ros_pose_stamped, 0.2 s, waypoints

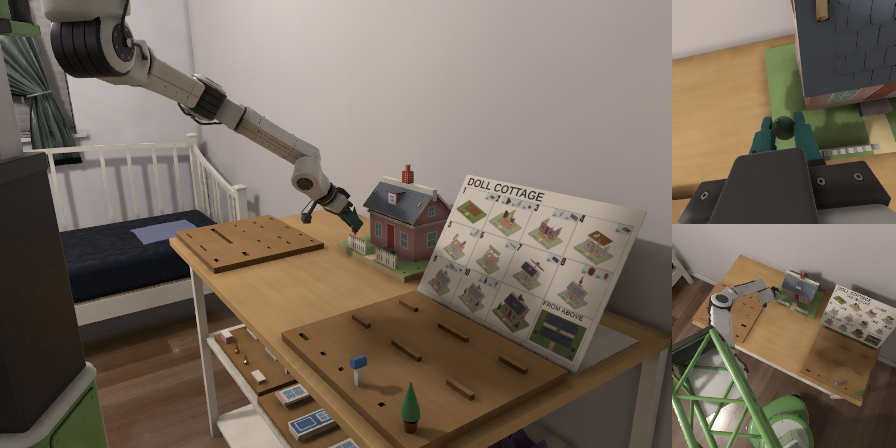R 818 -459 879, 37 -57 -73, -84 -54 0, 26. Base. Camera -625 -455 1314, 96 3 -29, 2 -100 -3
pose: {position: {x: 0.8185, y: -0.4590, z: 0.8793}, orientation: {x: 0.817, y: -0.446, z: 0.321, w: 0.175}}
gripper: {position: 0.0261}
base: {forward: 0.0000, left: 0.0000, turn_left: 0.000}

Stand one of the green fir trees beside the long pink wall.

pose: {position: {x: 0.8265, y: -0.4711, z: 0.8648}, orientation: {x: 0.817, y: -0.445, z: 0.321, w: 0.175}}
gripper: {position: 0.0000}
